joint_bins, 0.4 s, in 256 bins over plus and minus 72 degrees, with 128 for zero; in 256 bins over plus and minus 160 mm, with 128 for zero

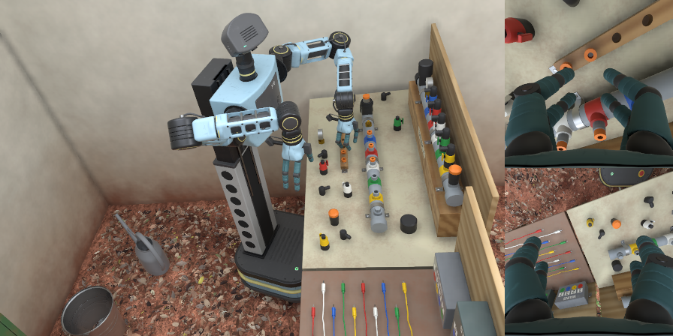R joints 8 128 10 120 -48 86 119, 351 -318 389, 0 0 -100, 0 100 0, 112, tips 19 -66 131, 19 66 131, -19 66 131, -19 -66 131. L joints 77 54 -101 125 -109 77 153, 356 161 98, 0 -1 -100, 21 98 -1, 34, tips 19 25 131, 19 -25 131, -19 -25 131, -19 25 131. Torso joints 730. Base. Camera 828 -1234 1380, -43 61 -67, 89 41 -20

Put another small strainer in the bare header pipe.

128 128 128 128 128 128 128 255 128 128 128 128 128 128 128 128 128 128 128 128 127 128 128 128 127 128 128 78 128 128 128 128 128 128 128 128 128 128 128 128 128 128 128 128
